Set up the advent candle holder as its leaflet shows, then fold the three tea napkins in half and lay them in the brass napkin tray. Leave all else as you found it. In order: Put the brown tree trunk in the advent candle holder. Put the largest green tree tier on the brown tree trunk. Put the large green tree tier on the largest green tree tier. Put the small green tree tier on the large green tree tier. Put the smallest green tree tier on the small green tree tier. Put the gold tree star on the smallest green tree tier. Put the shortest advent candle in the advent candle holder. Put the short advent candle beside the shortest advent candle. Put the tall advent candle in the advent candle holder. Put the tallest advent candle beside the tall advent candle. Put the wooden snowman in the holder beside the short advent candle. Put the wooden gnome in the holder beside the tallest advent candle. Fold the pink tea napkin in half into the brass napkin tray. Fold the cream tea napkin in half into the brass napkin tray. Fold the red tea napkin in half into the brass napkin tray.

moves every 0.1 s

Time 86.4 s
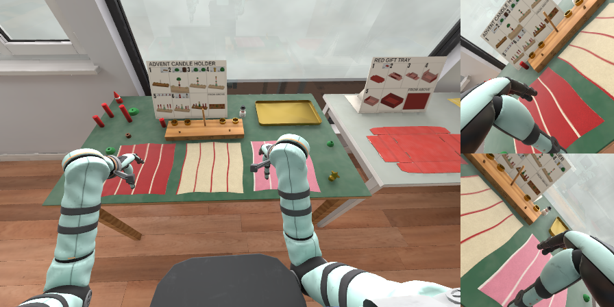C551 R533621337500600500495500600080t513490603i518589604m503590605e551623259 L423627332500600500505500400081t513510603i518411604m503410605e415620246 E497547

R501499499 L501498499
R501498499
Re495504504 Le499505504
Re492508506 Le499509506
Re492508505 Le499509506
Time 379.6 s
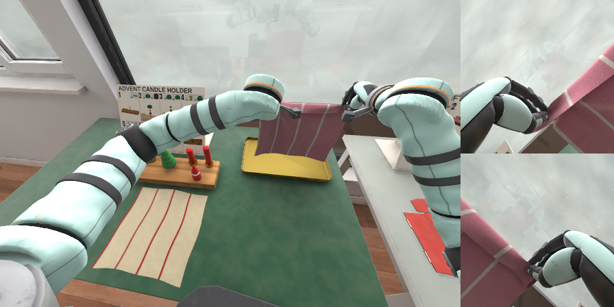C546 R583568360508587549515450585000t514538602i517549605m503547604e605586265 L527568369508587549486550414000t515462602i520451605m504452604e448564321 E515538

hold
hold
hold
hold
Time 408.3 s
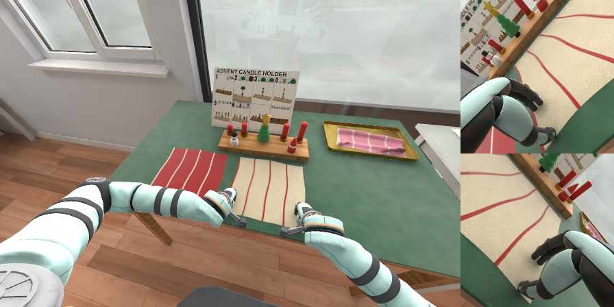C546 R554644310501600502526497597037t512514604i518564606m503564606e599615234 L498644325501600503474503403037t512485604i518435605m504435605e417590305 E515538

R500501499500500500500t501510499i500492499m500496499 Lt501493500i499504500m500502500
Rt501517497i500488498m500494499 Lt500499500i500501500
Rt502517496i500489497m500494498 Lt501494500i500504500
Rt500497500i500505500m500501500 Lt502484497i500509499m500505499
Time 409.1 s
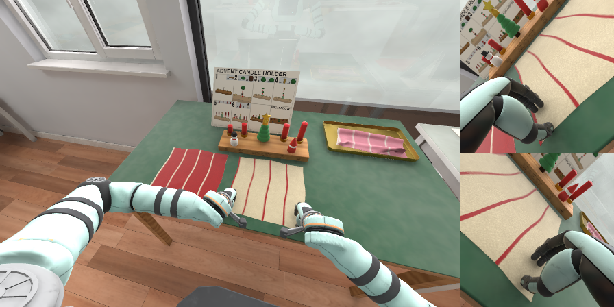C546 R554644310501600502526497597028t513522604i518562605m503562605e599615233 L498644325501600503474503403028t513479604i518438605m504438605e417590305 E515538

Rt499489502 Lt500509501
R500499499t499488502 L500499499t500509501
R500499499t500488501 Lt499508501
Rm500499500 Lt499507501
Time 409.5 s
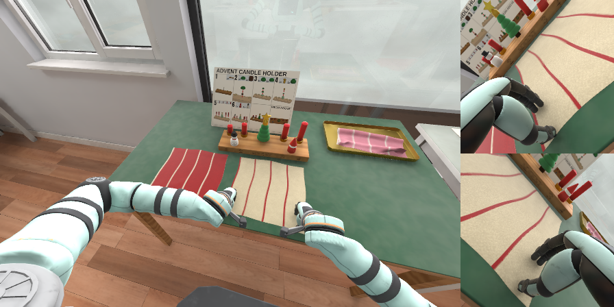C546 R554644310501600502526498597036t512514605i518562605m503564606e599614234 L498644325501600503474503403034t513484604i518438606m504438605e417590305 E515538

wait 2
Rt500497500
Lt500503500
R500501498t500498500 L499501498t500502500
R499503498t500499500 L499502497
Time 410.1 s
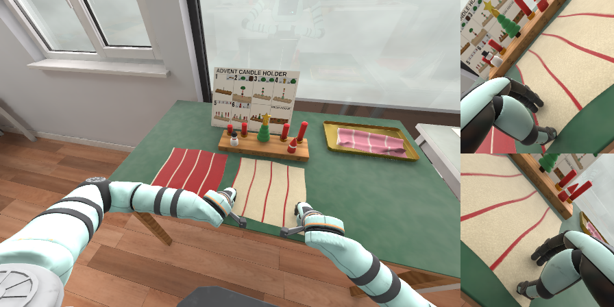C546 R554644310500600502526498597037t513513605i518562605m503563606e599615234 L498644325501600503474503403035t513485605i518438606m504438605e417590305 E515538

Lt500502500
Rt500500499 L500502499
Lt500501500i500501500
Rt501500500m500499499 Lt500493499i500505499m500502500
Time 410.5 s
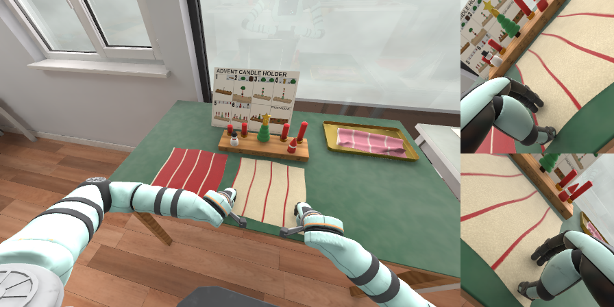C546 R554644310501600502526498597037t512513604i518562605m503563606e599615234 L498644325501600503474503403034t512484604i518438606m504438605e417590305 E515538

Rt501501500 Lt500499500i500502500m500501500
Lt501495500i500504500m500501500
Rt501502501 Lt501485497i500509498m500504499
Lt501500500i500501500m500499500
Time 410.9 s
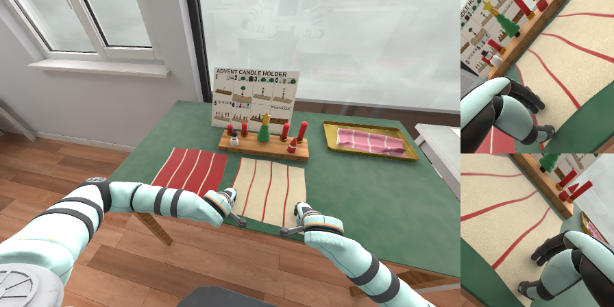C546 R554644310500600502526498597035t512514604i518563605m503562605e599615234 L498644325501600503474503403028t512482604i518443605m504440605e417590306 E515538

Lt500499500i500496500m500500501
Rt502502501 Lt500504501m500499501
Rt502503500
Lt500504501i500499500
hold
Rt502504500 Lt500505502m500499500
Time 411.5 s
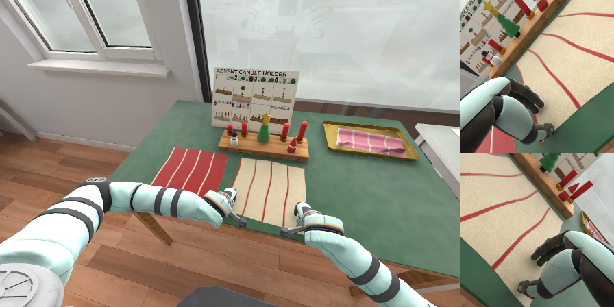C546 R554644310500600502525498597035t512515605i518563605m503562605e599615234 L498644325501600503474503403027t513480604i518440605m504440605e417590306 E515538

hold
hold
Rt503505500 Lt500506501
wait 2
Lt500507500
Rt503506500
hold
Rt503506499 Lt500507501
Lt500508501
Rt503506499
hold
Rt503507499
hold
Lt500508501
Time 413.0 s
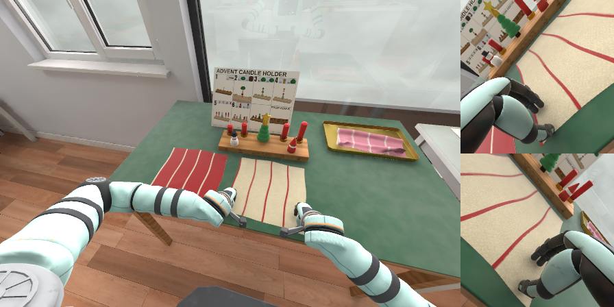C546 R554644310500600502525498597033t513516604i518563605m503562605e599615234 L498644325501600503474503403029t513481604i518440605m504439605e417590306 E515538

hold
Rt503506500 Lt500509501
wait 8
Lt501508501
hold
hold
hold
hold
hold
Lt500507501
hold
hold
hold
Lt500506501
hold
hold
Rt501502500i500495500m500496500 Lt500500499
Rt501507499i500496499m500499500 Lt500493498i500503499m500502499
Rt500501500i500498500 Lt501486497i500508499m500505499
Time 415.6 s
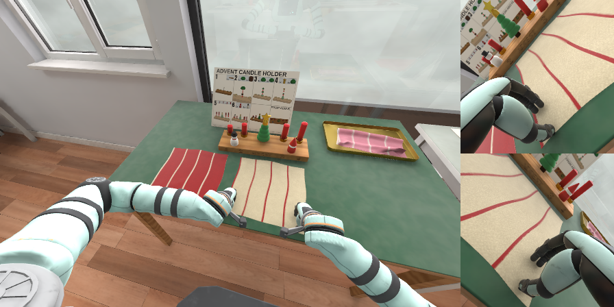C546 R554644310500600502525498597030t512517604i518559605m503560605e599615234 L498644325501600503474503403028t513481604i518440605m504440605e417590306 E515538

Rt501503500i500498500m500499500 Lt502478494i499513497m500507498
Rt502513497i500492498m500496499 Lt500501501i500498501m500499501
Rt501504500i500499500m500497500 Li500495501m500498501
Rt501511498i500495499m500498500
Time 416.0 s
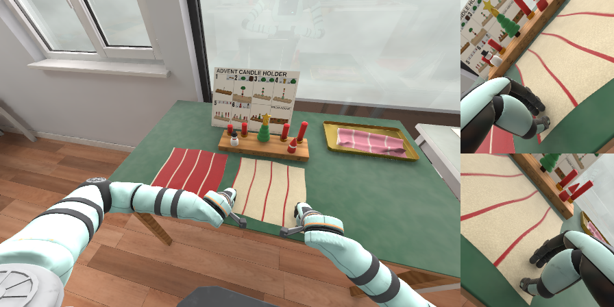C546 R554644310500600502525498597024t512520604i518554604m503558604e599615234 L498644325501600503474503403013t513470603i517445604m504443605e417591305 E515538

Rt500498501i500504501m500500501 Lt499511502
Rt501505500i500498500m500499500 Lt500504501
Rt502515497i500492498m500496499 Lt500497499i500504499m500502499
Rt503525492i499485495m500492497 Lt501490497i500508498m500504498
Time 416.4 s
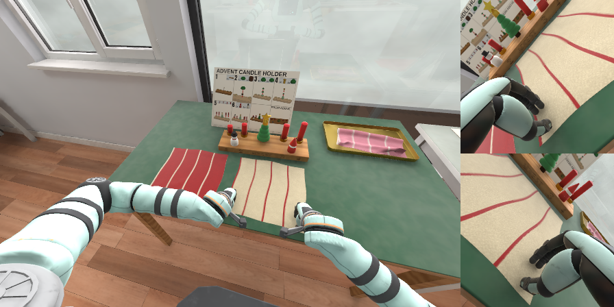C546 R554644310500600502525498597021t512521604i518553605m503557605e599615234 L498644325501600503474503403018t513473603i518443605m504442605e417591305 E515538

Rt503526491i499485495m500491497 Lt501486495i500511497m500506498
Rt501514495i500492498m500494499
Rt499486505i501511504m500505503 Lt501494498i500504499
R500499498t499487505i501509503m500505503 Lt499513505i500494503m500498502
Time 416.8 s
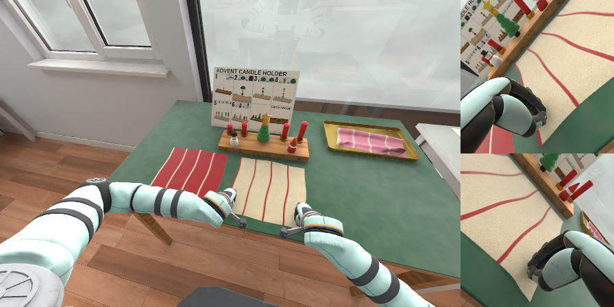C546 R554645310500600502526498597000t513536601i517545603m503549603e599615233 L498644325501600503474503403000t514461599i518452602m504448603e417591305 E515538

Ri501510503m500505503 Lt499512505m500497502
Rt499492502i500508502m500504502 Lt500504502i500498501m500499501
Rt500497501i500502501m500501501 Lt499505502i500500501m500502501
Rt500505499i500496499m500499500 Lt500497500i500502500m500501500
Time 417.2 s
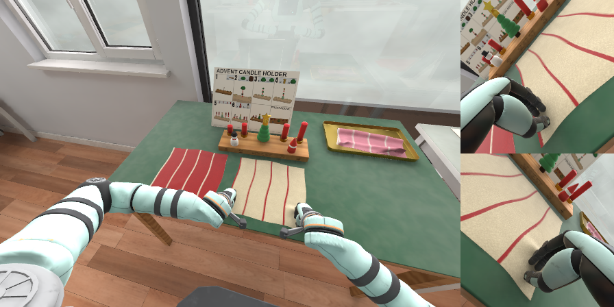C546 R554644310501600503526497597010t513530603i518552605m504552605e599615233 L498644325501600503474504403008t513468603i518448604m504446605e417591305 E515538

Rt501512497i500492498m500496499 Lt501488496i500508498m500504499
Rt502516494i499489496m500495498 Lt502481492i499512495m500506497
Rt502519491i499488495m500493497 Lt502480490i499513494m500507497
Rt502515492i499489495m500493498 Lt502485493i499511495m500506498
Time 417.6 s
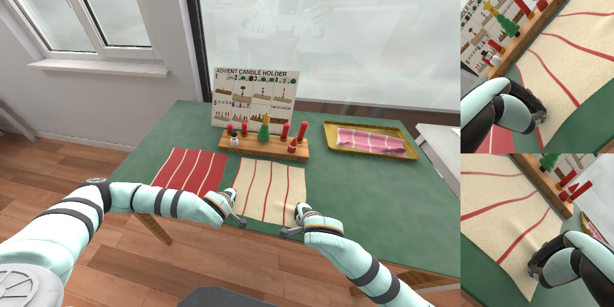C546 R554644310501600503526497597000t512541600i517546603m503547603e599615233 L498644325501600503474503403000t512458600i517453603m504452602e417591305 E515538

hold
Rt501492505i500502502m500501503 Lt501509505i501498502m500499503
Rt501493505i501501502m500500503 Lt501506505i501499502m500500503
Rt501495504m500499502 Li501500502m500501502
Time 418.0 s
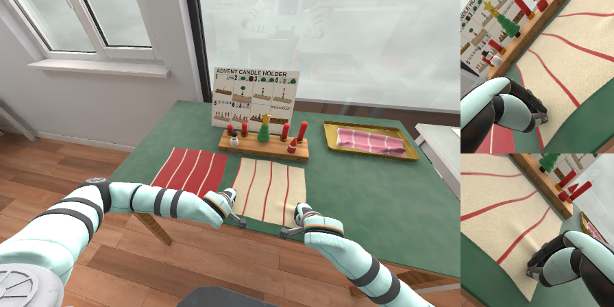C546 R554644310501600503526497597000t512537603i517546604m503546604e599615233 L498644325501600503474504403000t512462603i517453604m504453604e417591305 E515538

Rt500501502i500498501m500497501 Lt501499502i501502501m500503501
Rt500502501i500496500m500496500 Lt501497500i500505500m500505500
Rt500503500i500495500m500495500 Li500506500m500505500
Rt500504500i500494499m500494500 Li500507499m500506500
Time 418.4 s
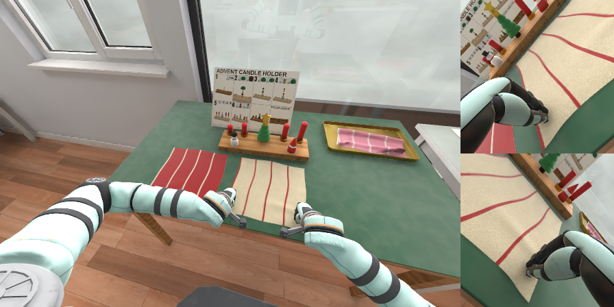C546 R554644310501600503526497597000t512537605i518545606m503543606e599615234 L498644325501600504474504403000t512462605i518455606m504456606e417591305 E515538

Ri500493499m500500499 Li500507498m500506499
Rt501506499i499496499m500498499 Lt501494498m500502499
Rt502516494i498488495m501494497 Lt502483494i498513495m500505497
Rt503526489i497482492m501490496 Lt504474488i497518492m501508495
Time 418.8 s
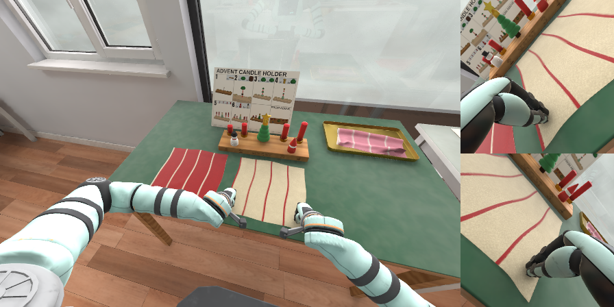C546 R554644310501600503526497597000t512538605i518543606m504541605e599615234 L498644325501600503474504403000t511460604i518457606m503459605e417591305 E515538

Rt504529485i498479489m501489494 Lt504472486i498520490m501509495
Ri498480490m501490495 Lt505474486i498520490m501509495
hold
Lt505475487i498517491
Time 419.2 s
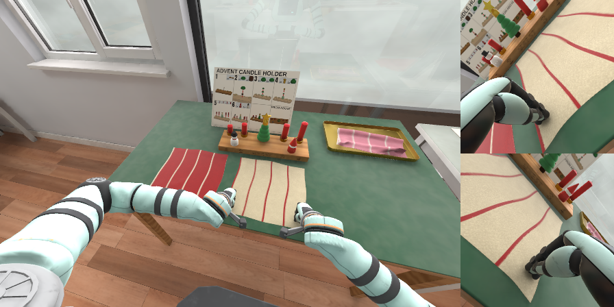C546 R554644310500600503526497597000t511543603i518541605m502538604e599615233 L498644325501600503474504403000t511457603i518460605m502460604e417591305 E515538

hold
Rt505524487 Lm502508496
hold
hold
hold
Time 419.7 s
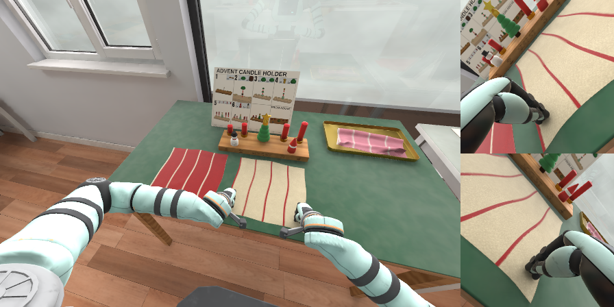C546 R554644310500600503526497597000t511543603i518541605m502538604e599615233 L498644325501600503474504403000t511457604i518460605m504460604e417591305 E515538

R500499499500500500500 L500499499
hold
hold
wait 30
R500497500 L501497500
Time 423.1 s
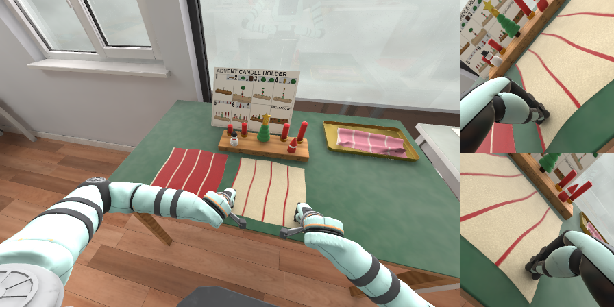C546 R554644310500600503526497597000t511544603i518541605m502538604e599615233 L498644325501600503474503403000t511457604i518460605m504460604e417590305 E515538

R500495500499500500500t504518491i498485493m502494497 L501495500t504480490i498514493m500507496
R500494500t503503498i499496498m501501499 L500494501t502496497i499502498m500499499
R500494501t502495501i500499500m501503501 L500494501t502504500i500499500m500499500
R500495501t502488501i500507501m501509501 L500494501t502512501i500492501m501493501
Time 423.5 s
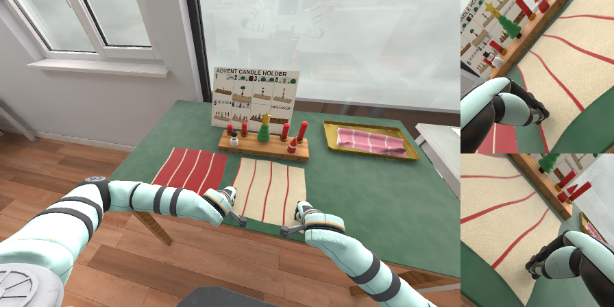C546 R554642310500600502526498597000t512542603i518544606m503539605e598615234 L498642325501600503474503403000t511457603i518459605m502458604e417590305 E515538

R500496500t500492501i500501500m500504501 L500495501t502509502i500496501m500497501
R500497500t500488501i500505500m500510501 L500497501t502513502i500492501m501492501
R500497501t499494501i500500499m500504501 L501498501t501509502i500496501m500496501
Rt500492500i500506500m500508500 L501498501t501510501i500493500m501492500
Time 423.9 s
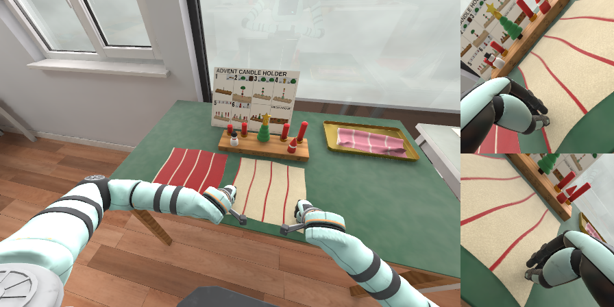C546 R554641311500600502526498597003t512532604i518548606m503547605e598615235 L498641326501600503474503403003t512468604i518452606m503452605e417589306 E515538

R501498501t500498500i500502500m500502500 L500498501t500503500i500498499m500498500
Rt501493500i499507500m500507500 Lt500507500i500494499m500494500
R500499500t501489500i499510499m500510500 L500499500t500510500i500490500m500490500
Rt501486500i499513499m500513500 Lt500513500i500487500m500488500
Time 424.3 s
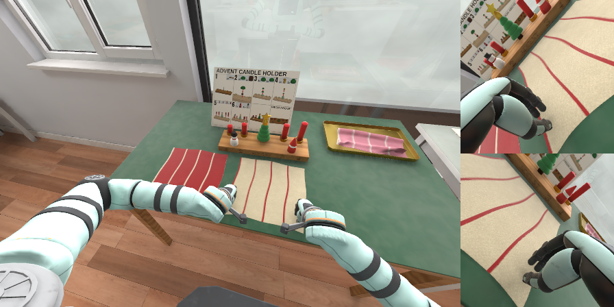C546 R554641312500600502526498597016t513525604i518554606m503554605e598614235 L498641327501600503474503403017t512475605i518446605m503446605e417589306 E515538

Rt500490500
L500498499t500505500m500495500
hold
hold
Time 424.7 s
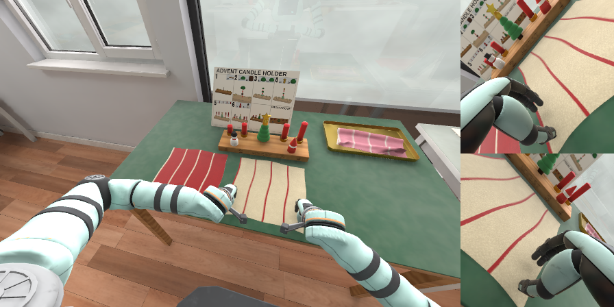C546 R554641312500600502526498597035t513516604i517563605m503563605e598614235 L498641327501600503474503403036t512485605i518437605m503437605e417589306 E515538

Rt500498500i500502500m500502500 Lt500502500i500499500m500498500
Rt500497500i500503500m500504500 L500499499t500503500i500497500m500497500
R500499499m500503500 L500500499i500498500m500498500
R500500499t500495500i500505500m500505499 Lt501505500i500495500m500495500
Rt500497500i500502500m500502499 Lt501502500i500498500m500498500
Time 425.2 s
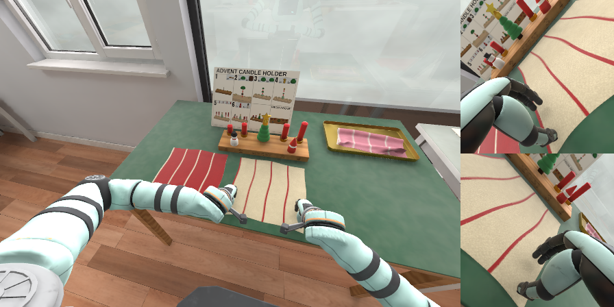C546 R554642312500600502526498597043t512512604i517568605m503568605e598614235 L498642327501600503474503403043t513489605i518433605m503432605e417589306 E515538

R500500499t500495500i500505500m500505500 L500500499t500505500i500495500m500495500
Rt500496500 Lt500504500
R500500499 L500500499
R500501499 L500501499
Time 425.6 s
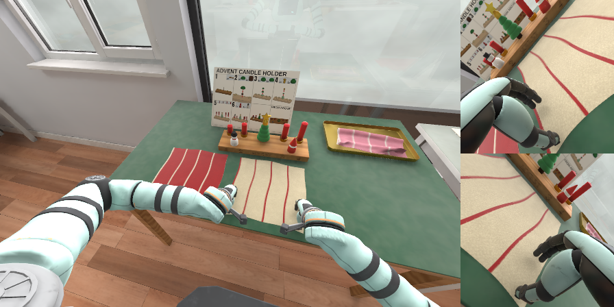C546 R554642312500600502526498597051t512508604i517571605m503571605e598614235 L498642327501600503474503403051t513492605i518429605m503429605e417589306 E515538

R500501499 L500501499
R500501499 L500501499
R499501499 L500501499
R499501499 L500501499
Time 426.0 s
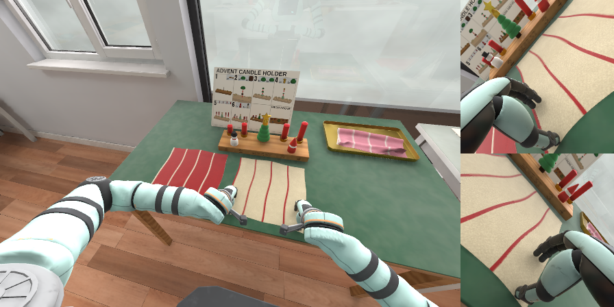C546 R554643311500600502526498597052t512507604i517572605m503572605e598615234 L499643327501600503474503403051t513493605i518429605m503429605e417590305 E515538

R500502500 L500501499
R500502500 L500501499
R500501499 L500502499
R500502499
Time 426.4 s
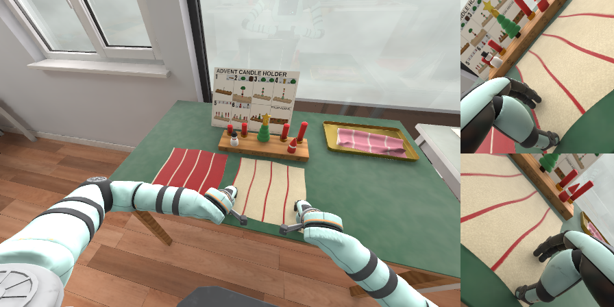C546 R554644312500600502526498597052t512507604i517572605m503572605e598615235 L499644327501600503474503403051t512493604i518429605m503429605e418590306 E515538

Rm501500500
Rt501500500 L499502500500500500500
hold
hold
R500502499499500500500t501500501 L500501500499500501500
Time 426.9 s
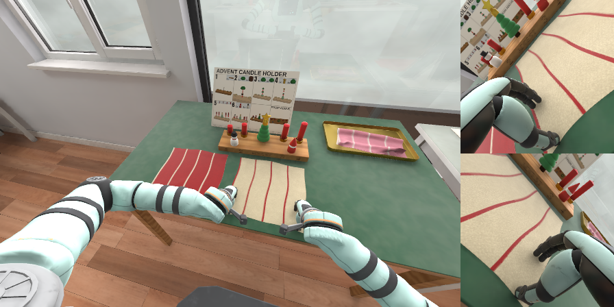C546 R554644312500600502526498597052t512507604i517572605m504572605e598615235 L499644327501600502474502403051t513493604i518429605m503429605e418590306 E515538

R500501500498500501500t500503500i500498500m500497500 L500501500497500501500t500498500i500502500m500502500
Rt500508500i500495500m500497500 Lt500494500i500504500
Rt501518499i500489500m500495500 Lt501486499i499509500m500504500
Rt502525495i500484498m500491499 Lt501480497i499513499m500506499
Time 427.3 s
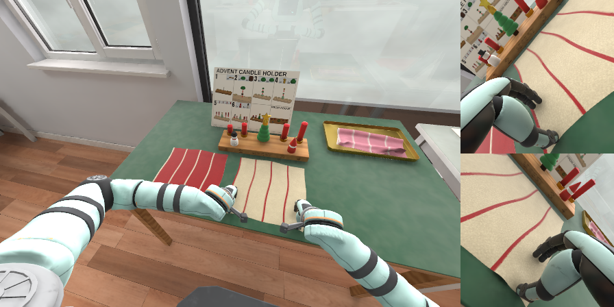C546 R554644312500600500526500597044t513512604i517567605m504571605e598615235 L499644327500600500474500403045t513489604i518432605m503430605e418590306 E515538

Rt501518497i500489499 Lt501485498i500510499
Ri500492499m500492500 Li500509499m500507500
Rt499500501 Lt500498500i500505499m500505500
Rt499497501i500497500m500497500 Lt499501501i500504500
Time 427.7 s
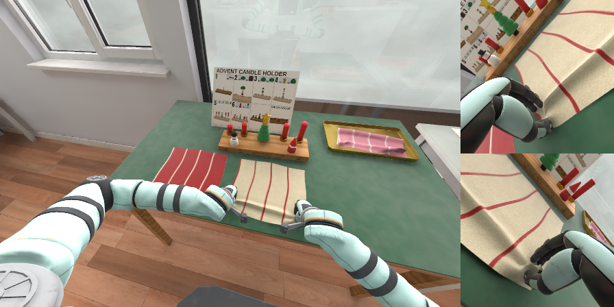C546 R554644312500600500526500597017t514529602i517557604m504562604e598614235 L499644327500600500474500403023t514475603i518441604m503437604e418590306 E515538

Rt499495502i500501501m500499501 Lt499503501i500501500m500501500
Rt499490502i500506501m500501501 Lt499508501i500496501m500499501
Rt500488502i500508501m500503501 Lt499510501i500494501m500498501
Rt500490501i500508501 Lt499510501i500494501m500498501
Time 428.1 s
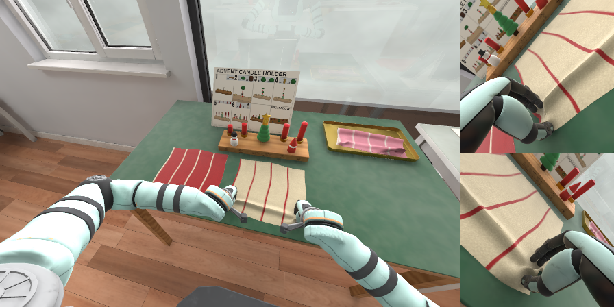C546 R554644312500600500526500597026t513522604i517559605m504562605e598615235 L499644327500600500474500403028t513480604i517441605m503438605e418590306 E515538

Rt500491501i500507501m500503501 Li500494501m500498501
Rt500492501 Li500494501m501498501
Rt500493500i501506500 Lm501498501
Rm500502501 Li501494500
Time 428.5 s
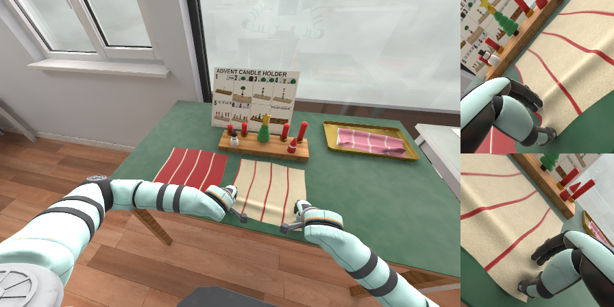C546 R554644312500600500526500597035t513515605i517563605m504563605e598615236 L499644327500600500474500403036t512486604i517438605m503437605e418590306 E515538

Ri501505500 Lt501500500m500498500
Li500494500
Rt500500501i500501500m500501500 Lt500499500i500496500m500497500
R500502499t500508500i499496500m500499500 Lm500497501
Rt501515498i499491499m500496499
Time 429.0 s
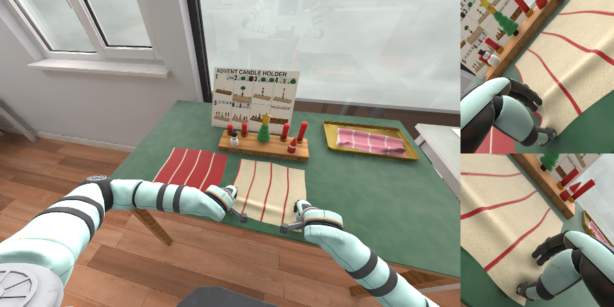C546 R554644312500600500526500597040t513512605i518566605m504563605e598615235 L499644327500600500474500403039t512486604i518434605m504435605e418590306 E515538

Rt501520496i499487498m500494499 Lt501499500i500498500
Lt501496500i500501500m500500501
Rt501507499i500493499m500496500 Lt501492499i500506500m500502500
Rt500499501i500497500 Lt501487498i500509499m500503499
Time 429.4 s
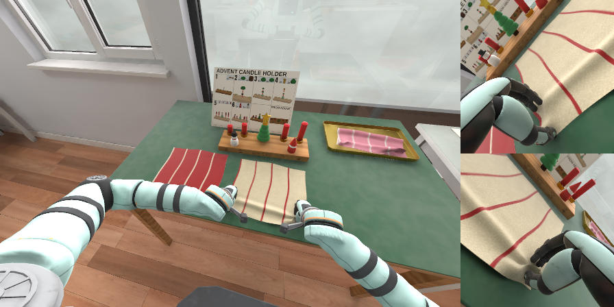C546 R554644312499600500526500597015t513530601i517557604m504558604e598615235 L499644327500600500474500403037t513485604i518434605m504436605e418590306 E515538

Rt500495502i500500501
Rt499495502m500498501 Lt500495500i499505500m500502500
Ri500501501 Lt500501500
Lt499503501i500501500m500501501
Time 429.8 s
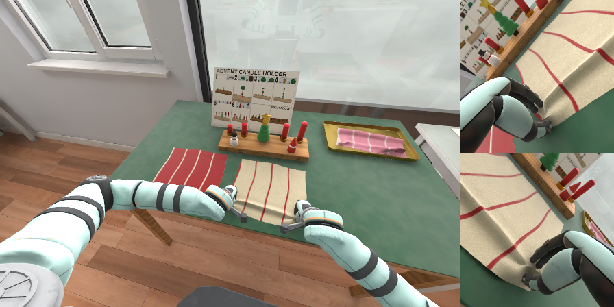C546 R554644312500600500526500597018t513526604i517556605m504557605e598615235 L499644327500600500474500403024t513476603i518439605m504439605e418590306 E515538

Rm500498500 Lm500502501
Rt500498500 Lt500502501i500501500m500501500
hold
Lt500501500
Lt500501500
Rt500498501
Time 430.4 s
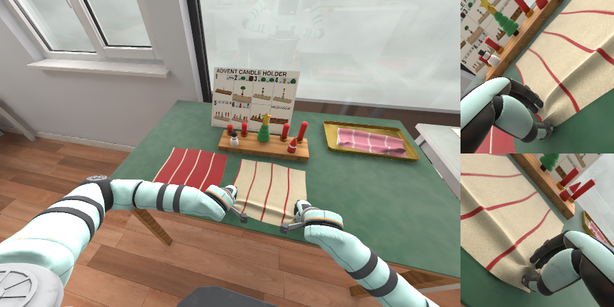C546 R554644312500600500526500597019t513524604i517556605m504556605e598615235 L499644327500600500474500403027t513479604i518439605m504440605e418590306 E515538

Rt500498501m500500501 Lt500501500
Rt500496501i500503501m500502501 Lt500502500i500499500
Rt500493501i500505501m500505501 Lt500504500m500499500
Ri500505500m500506500
Rt500492500i500506500m500506500
Ri500506500m500505500
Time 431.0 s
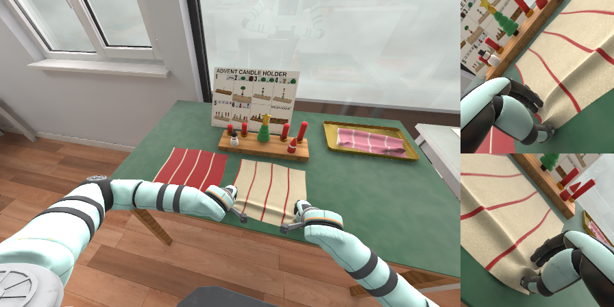C546 R554644312499600500526500597025t513522604i517559605m504560605e598615235 L499644327500600500474500403031t513482604i518439605m504439605e418590306 E515538

Rt499492501m500504501 Lm499499501
Rt499496501 Li500499501
Rt500503500i500499500m500501500 Lt500499500
Rt501513497i500491498m500497499 Lt501488498i500507499m500503499
Rt502523493i500485496m500493498 Lt502478494i500514496m500507498
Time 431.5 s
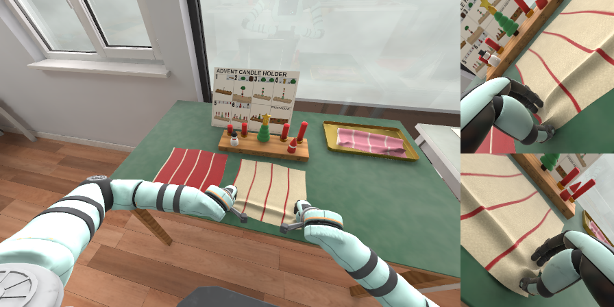C546 R554644312499600500526500597028t513520604i517560605m504561604e598615235 L499644327500600500474500403029t513480604i518439605m503439605e418590306 E515538

Rt502525491i500484496m500492498 Lt502475492i499517495m501509497
Rt502516494m500493499 Lt501484495i499512497
Rt500503500i500497500m500496500 Lt500498500i500502500m500504500
Rt500501501 Lt500503502
